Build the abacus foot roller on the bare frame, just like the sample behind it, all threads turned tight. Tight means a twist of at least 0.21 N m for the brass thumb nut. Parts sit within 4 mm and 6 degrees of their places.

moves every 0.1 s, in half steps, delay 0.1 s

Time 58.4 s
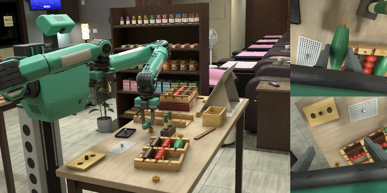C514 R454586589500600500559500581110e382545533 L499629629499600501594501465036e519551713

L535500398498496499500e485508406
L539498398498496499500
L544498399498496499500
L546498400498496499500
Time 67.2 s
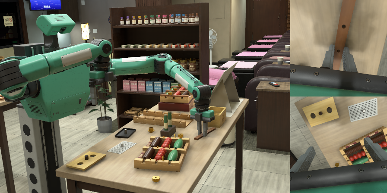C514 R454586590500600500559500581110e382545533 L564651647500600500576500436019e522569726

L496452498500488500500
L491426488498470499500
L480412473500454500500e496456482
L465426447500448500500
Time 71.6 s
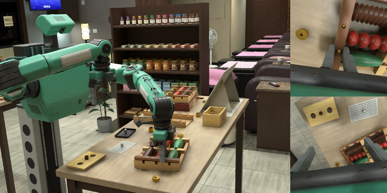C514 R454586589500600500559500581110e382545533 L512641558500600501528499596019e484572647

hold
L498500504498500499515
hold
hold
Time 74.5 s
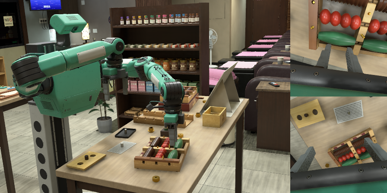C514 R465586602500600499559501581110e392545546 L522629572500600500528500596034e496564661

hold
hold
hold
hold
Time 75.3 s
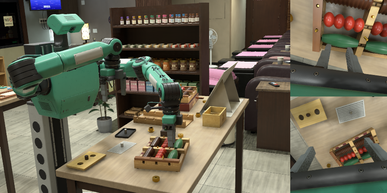C514 R464586601500600500559500581110e392545545 L521629571500600500528500596034e496564660

L500476512
L502456522
L508448552498502499500
L513456585
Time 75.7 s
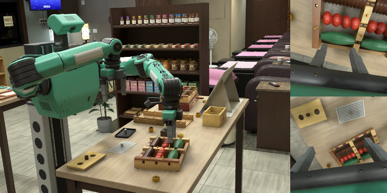C514 R464586601500600500559500581110e392545545 L522623576501600500528500596050e502558667

L521472607e575450605
L521488612499502502500e566462604
L520496613e558472607
L518498613499502502500e550480605
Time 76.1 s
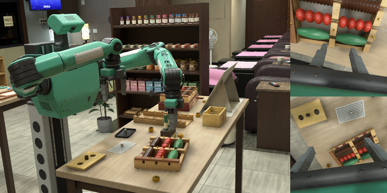C514 R464586601500600500559500581110e392545545 L526619598501600499529501596050e517548690

L520500613e543486605
L522500614500502500500e536490601
L520498613e529492602
L520498613e523496604
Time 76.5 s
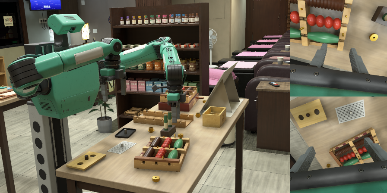C514 R464586601500600500559500581110e392545545 L531619622500600498531502595050e525544714

L520500613501502503500e517498603
L521500612
L519498611500502500500
L519498611
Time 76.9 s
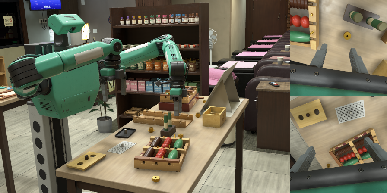C514 R464586602500600500559500581110e392545545 L535619645500600498532502595050e528544737

L518498613500502500500e494506604
L520498613e488508601
L519498611500502500500e484514601
L519500611e479520600
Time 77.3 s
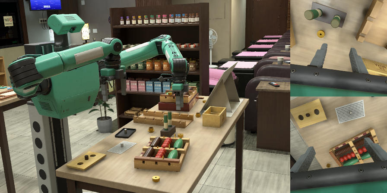C514 R464586602500600500559500581110e392545545 L540619669500600497533503594050e525546761

L518498613502502501500e474524598
L518498613502502501500e469526595
L519498611500502500500e464530592
L519498611e459536592
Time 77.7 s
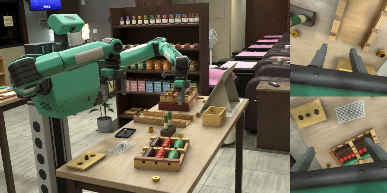C514 R464586602500600500559500581110e392545545 L544620693499600496535504594050e518552783

L517498612e455540587
L517498603502502501500e457532570
L508498564
L502498522
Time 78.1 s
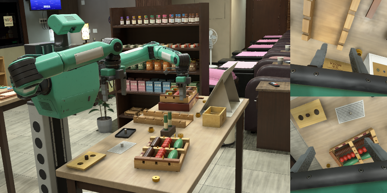C514 R464586602500600500559500581110e392545545 L548620713498600496536504593050e509559798

L498498499501500498500
hold
hold
hold
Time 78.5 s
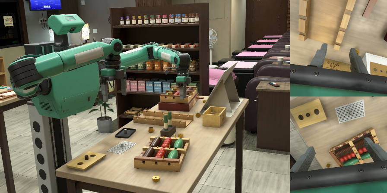C514 R464586602500600500559500581110e392545545 L548620713499600496536504593050e509559799

hold
L496496498
L497496496
L497496496
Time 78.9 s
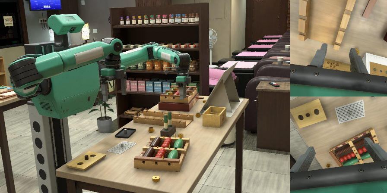C514 R464586602500600500559500581110e392545545 L548620712499600496536504593050e509559798

hold
hold
L505498546
L514498592500502500500
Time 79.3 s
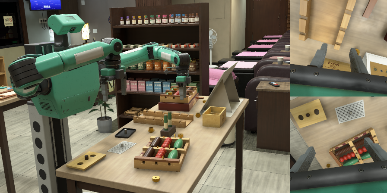C514 R464586601500600500559500581110e392545546 L548619715499600497536503593050e508561801

L517498614
L517496614500502500500
L517498612
L518498610500502500500
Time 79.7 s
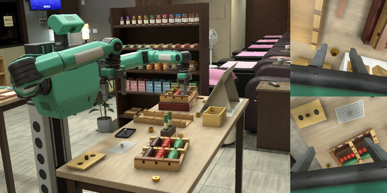C514 R464586602500600500559500581110e392545545 L553619739499600496537505593050e496572814

L518498610
L517498612
L517498612502502501500
L517498612e468532517
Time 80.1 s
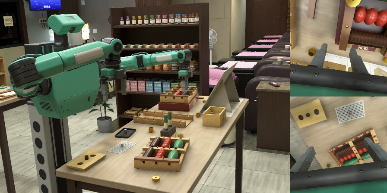C514 R464586602500600500559500581110e392545545 L557620763498600495538505592050e485580821

L518496610500502500500e469532515
L518498610e475522512
L518498610e482516508
L518498610502502501500
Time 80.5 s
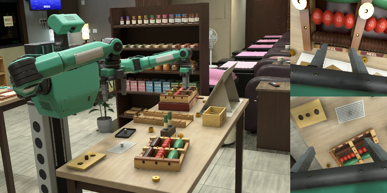C514 R464586602500600500559500581110e392545545 L561620786498600494539506592050e479586824

L518496610
L516496609501502498500
L518496610501502498500
L518498610e512496495
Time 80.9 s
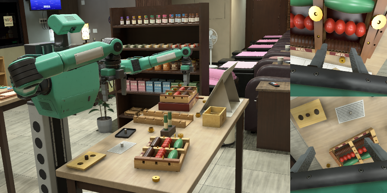C514 R464586602500600500559500581110e392545545 L565620810497600494541507591050e477586825

L519496608500502500500
L520500606
L517520598
L515546586503502499500
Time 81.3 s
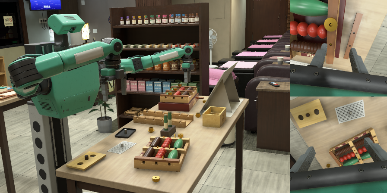C514 R464586602500600500559500581110e392545545 L570622832497600493542508591050e481583823

L510574560
L509588534501502498500
L503580515501502498500e510504494
L502558505
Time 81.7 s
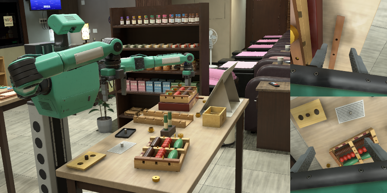C514 R464586602500600500559500581110e392545545 L571639842496600493543508590050e483582822

L500530500
hold
hold
hold
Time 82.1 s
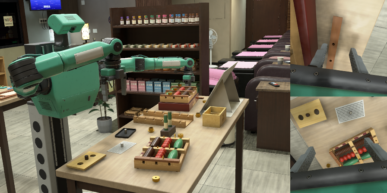C514 R464586602500600500559500581110e392545545 L572644842497600493543507590050e483582822

hold
hold
L495510493
L492524489500502500500
L493532492
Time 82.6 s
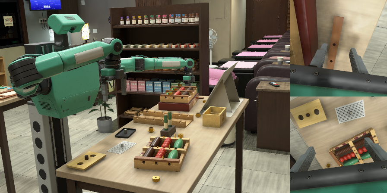C514 R464586602500600500559500581110e392545545 L571646841497600493544507590050e483583822

L496528495
L496516498
hold
hold
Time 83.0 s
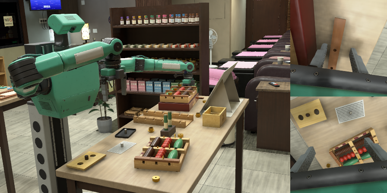C514 R464586602500600500559500581110e392545545 L571651840497600493544507590050e483583822

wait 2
L498496499500500500460
L498496499500500500460
L496496498500500500460
L496496498500500500478
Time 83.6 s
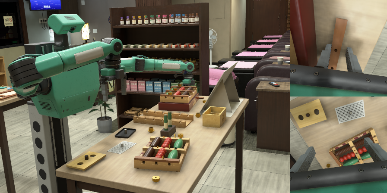C514 R464586602500600500559500581110e392545545 L571651840496600493544508590019e483583822

hold
hold
L496484500501502498500
L496462500501506498500
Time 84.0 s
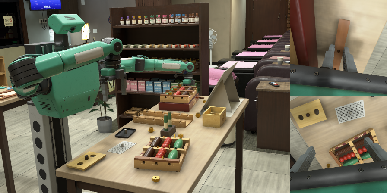C514 R464586602500600500559500581110e392545545 L571650840497600494544507589019e483583822

L495434497500512500500
L494410494502522501500
L493396487502528501500
L493392483500530500500
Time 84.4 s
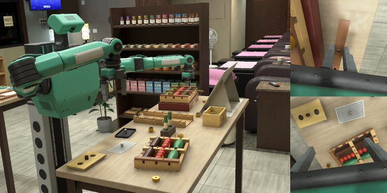C514 R464586602500600500559500581110e392545545 L571633839496600495557506582019e482582823

L492394468500532500500
L487402452500532500500
L482426429500530500500
L479458409500530500500e495514502
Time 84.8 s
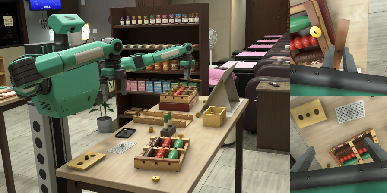C514 R464586602500600500559500581110e392545545 L569613829496600496574506567019e481581823

L477482396500532500500
L477494392500532500500
L476498389500532500500
L476500389499530502500
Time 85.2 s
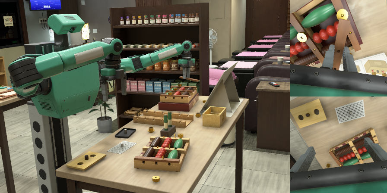C514 R464586602500600500559500581110e392545545 L564611807495600498587505548019e479584824

L476500389499530502500
L476500389498532499500
L476500389498532499500e519490490
L476498389498532499500e526486487
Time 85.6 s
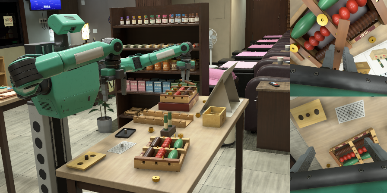C514 R464586602500600500559500581110e392545545 L559612784495600500596505527019e481582823

L477498387498532499500e533480481
L477500387500530500500e537474479
L476500389500530500500
L476500389497532501500
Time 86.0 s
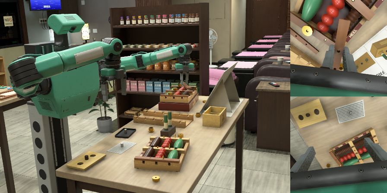C514 R464586602500600500559500581110e392545545 L555612761496600501600504505019e488577819

L476498389497532501500
L476498389498532499500
L476498389498530499500
L476498389498530499500
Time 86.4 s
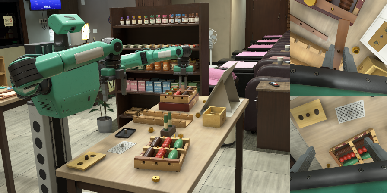C514 R464586602500600500559500581110e392545545 L550612738496600501598504482019e498569811

L480498412500524500500
L487498457500512500500e523478474
Le507490492
hold
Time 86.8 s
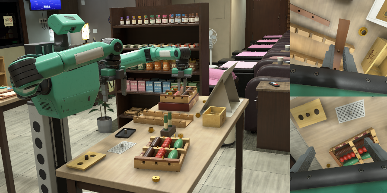C514 R464586602500600500559500581110e392545545 L548612727496600502596504471019e504565806

hold
L498498499
hold
L496496491500502500500
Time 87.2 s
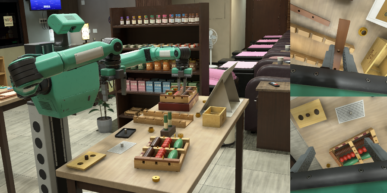C514 R464586602500600500559500581110e392545545 L548612727496600502596504471019e504565806

L488496455498514499500
L481498414498526499500e544466444
L477498392501530498500e553456428
L475498386501530498500e553454415
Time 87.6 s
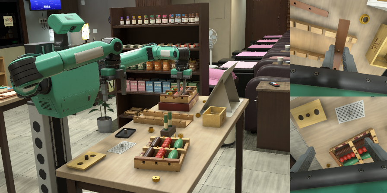C514 R464586602500600500559500581110e392545545 L545612712497600502590504457019e511559796

L474498388498532499500
L474496393498532499500
L474496393498532499500
L475498391498530499500e538472400
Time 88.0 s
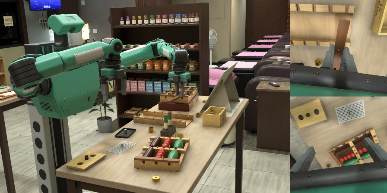C514 R464586602500600500559500581110e392545546 L540612689498600503578503437019e521552777

L476498389498530499500e533474397
L475498391498530499500e528478394
L475498391498532499500e523486394
L476498394498532499500e518490396
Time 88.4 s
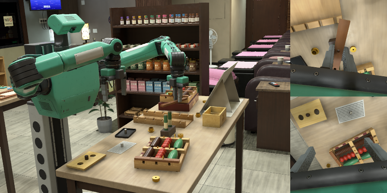C514 R464586602500600500559500581110e392545545 L536612665499600503562503421019e526547756

L474498393497530501500e513496393
L475498391497530501500e507498390
L475498391498532499500e503504390
L476498394498532499500e497504389
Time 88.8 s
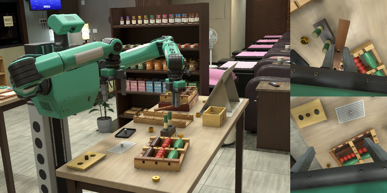C514 R464586602500600500559500581110e392545545 L531612642499600502542502409019e528546733

L476498394498530499500e490506392
L476496394498530499500e484508391
L476498394498530499500e480514391
L476498394498530499500e472514392
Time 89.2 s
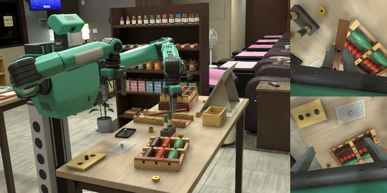C514 R464586601500600500559500581110e392545545 L526612619499600502520502402019e525547710

L476498394498532499500e466518391
L475502395498532499500e459522391
L478516399498530499500e454530395
L480534407498530499500e452540403
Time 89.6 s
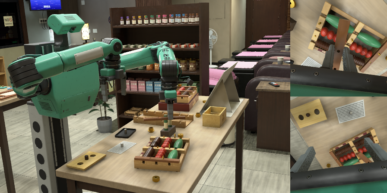C514 R464586601500600500559500581110e392545545 L521613596499600502497502400019e516551688

L486562433496530498500e467552427
L492584459496528498500e479556455
L500580484498524499500
L499560497498518499500
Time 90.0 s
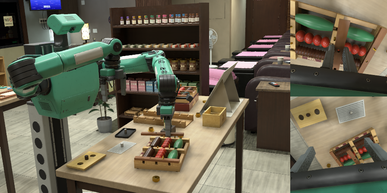C514 R464586601500600500559500581110e392545545 L519628585500600501477501403019e511561677

L499532502498510499500
hold
hold
hold
hold
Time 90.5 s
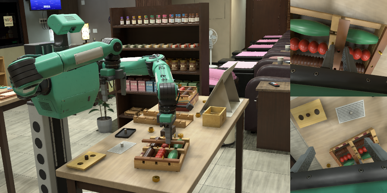C514 R464586601500600500559500581110e392545545 L519633585500600500473501404019e511564677

hold
L502498505
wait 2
L500498504
hold
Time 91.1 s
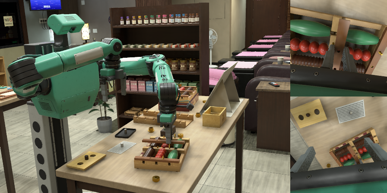C514 R464586601500600500559500581110e392545545 L520633585500600500473500404019e512564677

hold
L498500504
L500502509502500501500
L500502513
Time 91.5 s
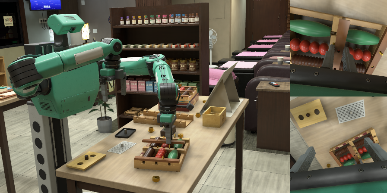C514 R464586601500600500559500581110e392545545 L520633586500600501473501404019e512564677

L501502514
L501502514
L500502513
L500506509
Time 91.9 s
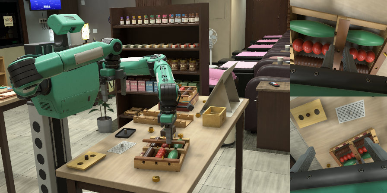C514 R464586601500600500559500581110e392545545 L520634588500600501473501404019e513564680

L500508504
L498510504
L498510504
L498510504
